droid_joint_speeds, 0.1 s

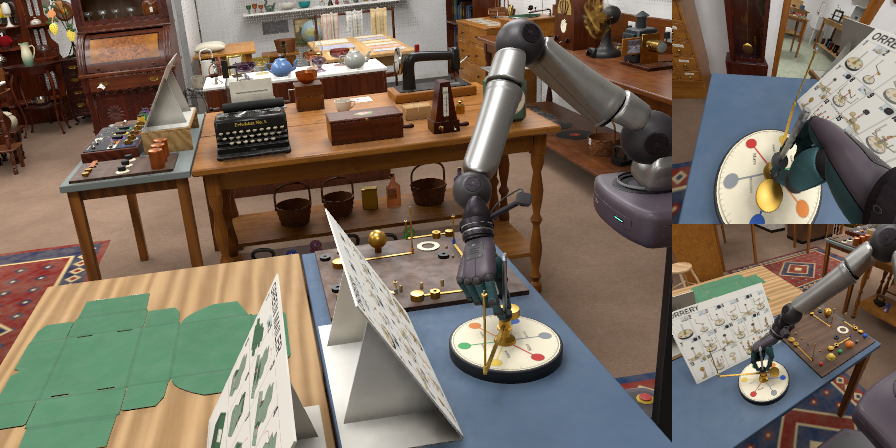R joints 10 51 40 101 25 23 -60, 461 294 93, -32 19 -93, 50 86 0, 11, tips 16 28 125, 15 66 125, 6 44 67, -10 41 60, -21 41 54. Torso joints 668. Base. Camera 773 1422 736, -1 -93 -36, -99 5 -9

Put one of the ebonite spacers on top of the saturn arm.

[0.00, 0.00, 0.00, 0.00, 0.00, 0.00, 0.00, 1.00, 0.000, 0.000, 0.000, 0.000, 0.000, 0.000, 0.000, 0.000, 0.000, 0.000, 0.000, 0.000, 0.000, 0.000, 0.000, 0.000, 0.000, 0.000, 0.00]
